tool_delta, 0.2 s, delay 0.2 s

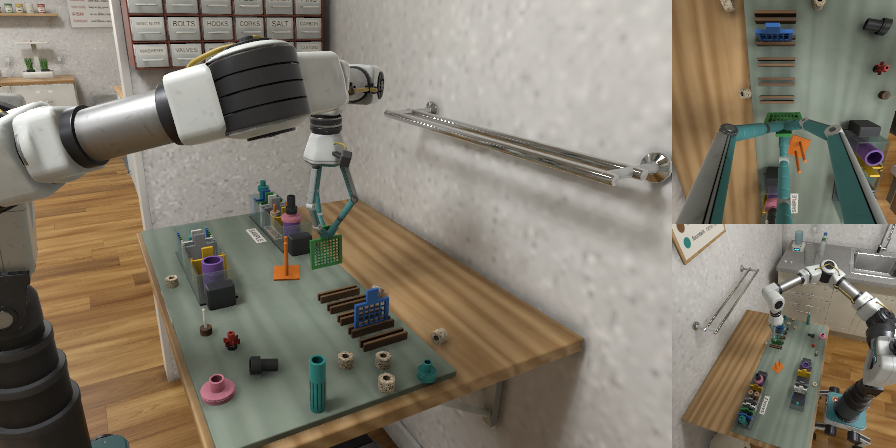R -18 395 934, 0 100 0, -100 0 7, 2, tips 0 -6 199, 5 2 199, -10 5 200. Base. Camera 1332, 0 38 93, 100 0 0

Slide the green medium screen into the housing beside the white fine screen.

R456607469500500500498t500507498i488494495m514492495 B500500500
